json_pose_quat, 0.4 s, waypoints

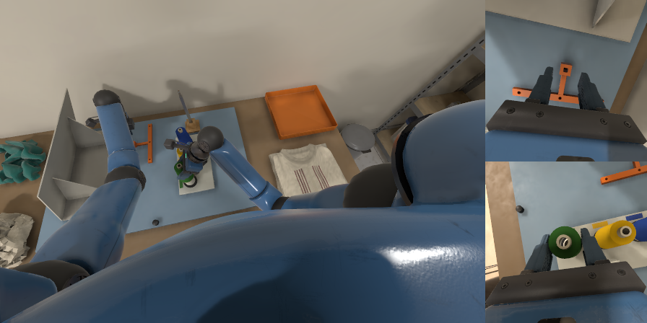R 391 139 162, 7 59 -80, 99 -12 0, 49. L 648 363 86, 2 21 -98, 100 -7 0, 44. Base. Camera 79 0 792, 41 -12 -90, -27 -96 1
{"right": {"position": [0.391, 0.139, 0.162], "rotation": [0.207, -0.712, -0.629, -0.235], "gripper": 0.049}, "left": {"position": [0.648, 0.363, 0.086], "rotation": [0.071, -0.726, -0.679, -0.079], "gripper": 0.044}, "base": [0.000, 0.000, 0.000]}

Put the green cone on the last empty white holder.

{"right": {"position": [0.391, 0.138, 0.127], "rotation": [0.208, -0.713, -0.627, -0.234], "gripper": 0.043}, "left": {"rotation": [0.071, -0.725, -0.681, -0.078]}, "base": [0.001, 0.000, 0.000]}
